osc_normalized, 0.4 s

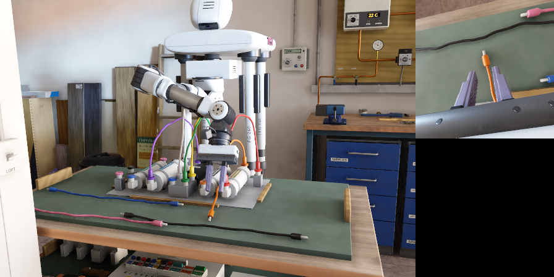R 804 206 94, 47 2 -88, 5 -100 0, 26. Base. Camera 1785 527 429, -93 -32 -18, -32 95 -2

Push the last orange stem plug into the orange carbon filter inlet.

[0.113, -0.007, -0.157, 0.005, 0.013, 0.041, 0.52, 0.000, 0.000, 0.000]
